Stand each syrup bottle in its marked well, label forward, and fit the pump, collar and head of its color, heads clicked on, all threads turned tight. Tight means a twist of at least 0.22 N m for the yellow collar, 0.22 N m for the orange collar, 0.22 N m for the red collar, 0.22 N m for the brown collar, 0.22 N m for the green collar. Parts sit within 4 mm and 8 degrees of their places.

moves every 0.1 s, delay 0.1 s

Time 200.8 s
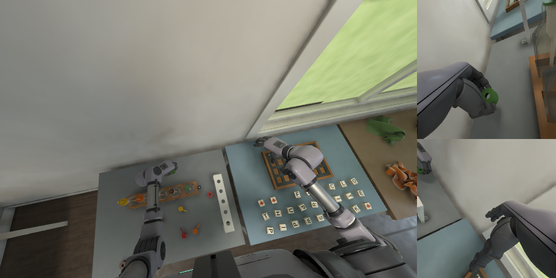C569 R572674301500600500440500580096t515488623i526605624m505606625r484606622l460602603e622626209 L440726286500600500441499419030t515478624i522433626m505433625r488459558l473461553e450652197

L475439500501460500500r500499498l500499498
L475439501501460500500m500509497r500499499
L475440500500461500500
L474438501500460500500
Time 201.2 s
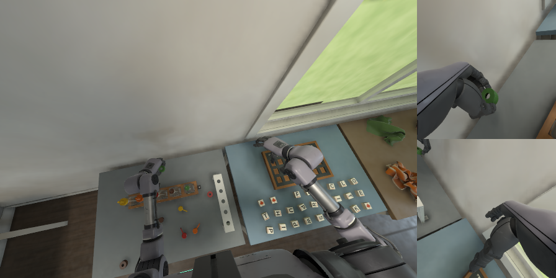C569 R572674301500600500440500580096t515488623i526605624m505606625r484606622l460602603e622626209 L430701286500600500492500400030t515478624i522433626m505433625r488458556l472460551e455652187

L474439501500460500500
L474440500500460501500
L472442500500460501500
L469445500500460500500
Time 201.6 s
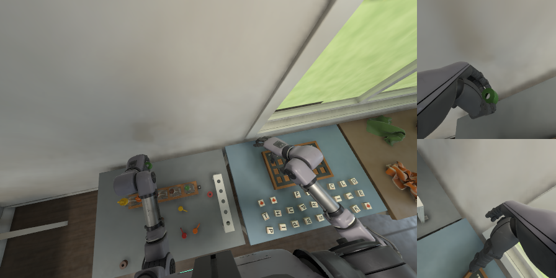C569 R572674301500600500440500580096t515488623i526605624m505606625r484606622l460602603e622626209 L419677286500600501547500412030t515478624i522433626m505433625r488458556l472460551e460652193

L471475500499460500500
L478518501499460501500
L489542500499466501500
L496538500499476501500
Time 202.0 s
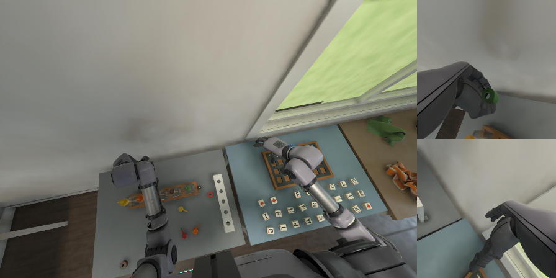C568 R572674301500600500440500580096t515488623i526605624m505606625r484606622l460602603e622626208 L410678286500600500585500448030t515478624i522433626m505433625r488458556l472460551e461652200

L498522501500487501500
L499509501500495500500
hold
hold
